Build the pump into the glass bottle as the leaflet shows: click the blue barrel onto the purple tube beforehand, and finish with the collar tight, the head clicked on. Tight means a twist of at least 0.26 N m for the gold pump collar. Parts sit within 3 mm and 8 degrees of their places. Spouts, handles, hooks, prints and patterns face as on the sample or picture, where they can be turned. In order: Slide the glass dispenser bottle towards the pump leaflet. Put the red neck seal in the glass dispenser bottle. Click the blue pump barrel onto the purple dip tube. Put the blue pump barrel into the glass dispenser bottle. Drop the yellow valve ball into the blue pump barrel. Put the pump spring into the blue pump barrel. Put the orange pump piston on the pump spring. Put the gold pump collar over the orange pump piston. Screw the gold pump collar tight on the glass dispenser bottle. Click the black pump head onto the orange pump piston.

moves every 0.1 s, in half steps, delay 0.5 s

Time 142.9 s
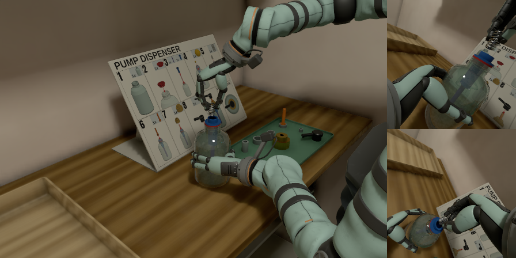C527 R510576431500600500402500518008t512526605i521548606m506546605e594527470 L510609428476524594597500525081t513516600i518418606m504418607e550587321

hold
hold
Rt504512497
hold
hold
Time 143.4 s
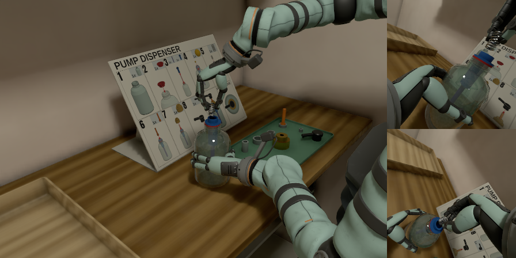C527 R510576431500600500402500518008t512526605i521548606m506546605e594527470 L510609428476524594597500525081t513516600i518418606m504418607e550587321

R506500499
R509504500
R507506501
R504506500
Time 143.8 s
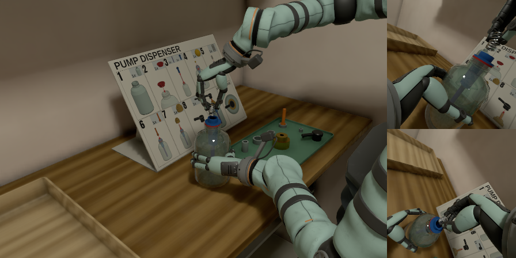C527 R510576431500600500402500518008t513526605i521548606m506546605e594527470 L510609428476524594597500525081t513516600i518418606m504418607e550587321

R503506498
R503508496
R501510497
R502512499
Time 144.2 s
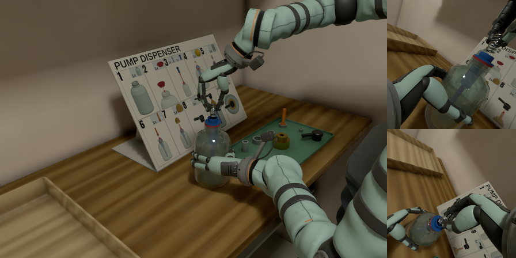C527 R511578431500600500402500518008t513526605i521548606m506546605e595527470 L510609428476524594597500525081t513516600i518418606m504418607e550587321

R503510498
hold
hold
R502502499
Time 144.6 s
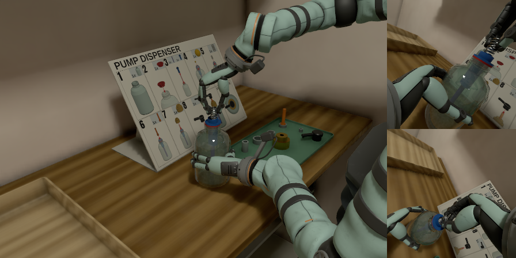C527 R511579431500600500402500518008t513526605i521548606m506546605e595529470 L510609428476524594597500525081t513516600i518418606m504418607e550587321

R502496499
R503488498
R503484498
R502482499
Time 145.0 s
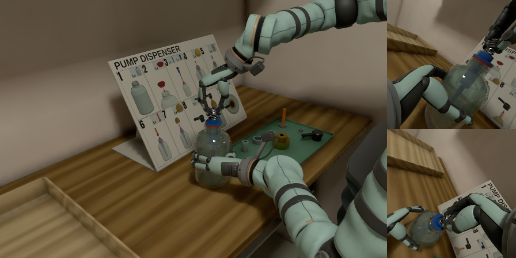C527 R512580431500600500402500518008t512527605i521549606m506546606e595529470 L511609428476524594597500525081t513516600i518418606m504418607e550587321

R502482499
hold
hold
hold
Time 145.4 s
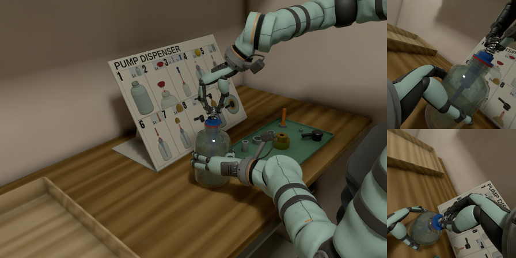C527 R512578431500600500402500518008t513526605i521548606m506546605e595528470 L510609428476524594597500525081t513516600i518418606m504418607e550587321

R501500497
R501506497
R502508499
R502506499
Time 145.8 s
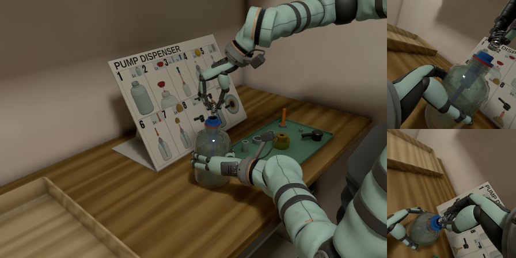C527 R512576431500600500402500518008t513526605i521548606m506546605e595527471 L510609428476524594597500525081t513516600i518418606m504418607e550587321

R502506499
R502508499
R502510499
R502510499
hold
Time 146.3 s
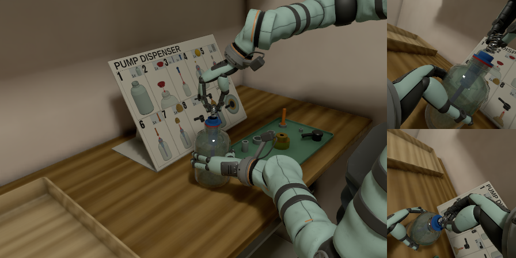C527 R512578431500600500402500518008t513526605i521548606m506546605e595528470 L510609428476524594597500525081t513516600i518418606m504418607e550587321

R503506498
hold
R502506499
hold
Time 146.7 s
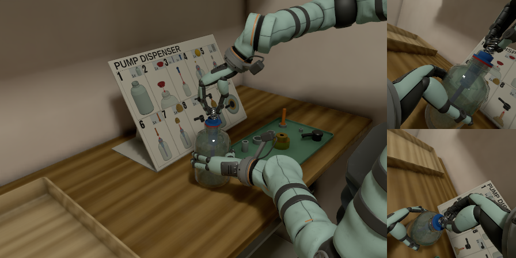C527 R511580431500600500402500518008t513526605i521548606m506546605e595529470 L510609428476524594597500525081t513516600i518418606m504418607e550587321

R503500498
R503494498
R503488498e497486502
R502482499
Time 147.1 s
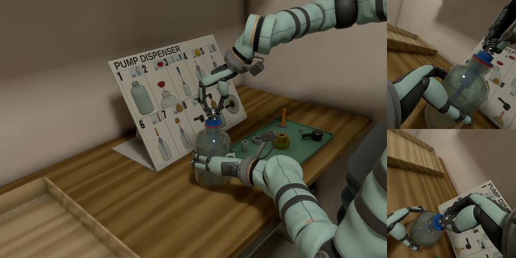C527 R511580431500600500402500518008t513527605i521549606m506546606e595529470 L511609428476524594597500525081t513516600i518418606m504418607e550587321

R501480497
R501484497
R502490499
hold
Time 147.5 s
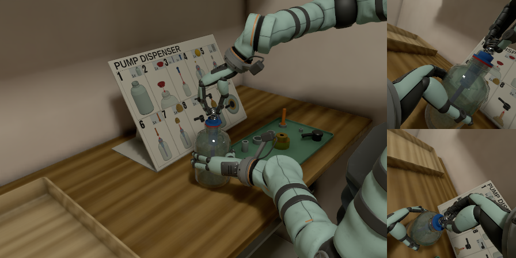C527 R511579431500600500402500518008t513527605i521548606m506546606e595529470 L510609428476524594597500525081t513516600i518418606m504418607e550587321

hold
hold
R503502496
R502506495
